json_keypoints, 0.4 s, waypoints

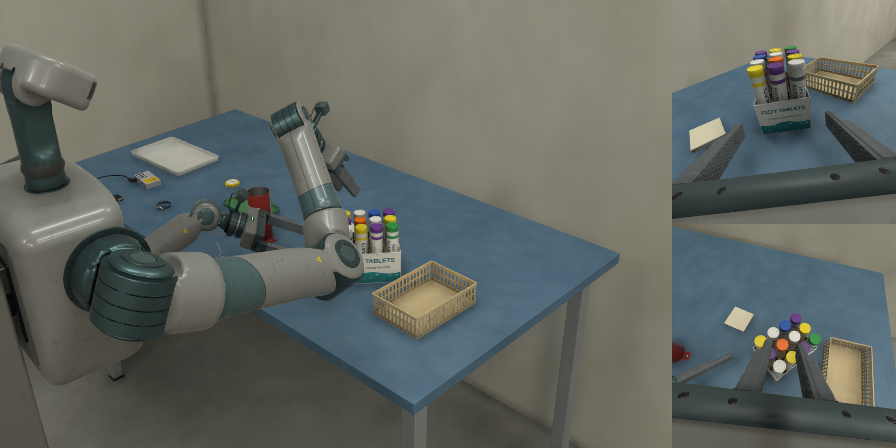R 740 130 249, 60 10 -79, 17 -99 0, 38. L 681 208 83, 75 -54 -37, -58 -81 0, 128. Camera -250 -1165 1035, 52 71 -48, 79 -61 -4
{"right": {"points": [667.6, 117.5, 343.7, 735.0, 158.0, 248.6, 744.8, 101.0, 248.8]}, "left": {"points": [591.0, 273.3, 128.2, 637.9, 148.1, 83.6, 724.4, 268.1, 83.0]}}

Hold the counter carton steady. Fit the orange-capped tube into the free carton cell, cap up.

{"done": true}
